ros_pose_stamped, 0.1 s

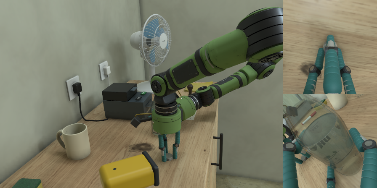R 625 153 56, 64 75 -17, 76 -65 0, 82. L 557 277 15, 1 0 -100, -60 80 0, 27. Camera 386 906 454, 34 -88 -34, -94 -33 -8
right_pose: {position: {x: 0.6252, y: 0.1526, z: 0.0562}, orientation: {x: -0.696, y: -0.320, z: -0.583, w: 0.271}}
right_gripper: {position: 0.0817}
left_pose: {position: {x: 0.5573, y: 0.2767, z: 0.0146}, orientation: {x: -0.317, y: 0.949, z: -0.002, w: 0.003}}
left_gripper: {position: 0.0272}

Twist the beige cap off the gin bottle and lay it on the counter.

right_pose: {position: {x: 0.6241, y: 0.1531, z: 0.0582}, orientation: {x: -0.695, y: -0.319, z: -0.584, w: 0.271}}
right_gripper: {position: 0.1000}
left_pose: {position: {x: 0.5576, y: 0.2777, z: 0.0160}, orientation: {x: -0.317, y: 0.948, z: -0.002, w: 0.002}}
left_gripper: {position: 0.0428}
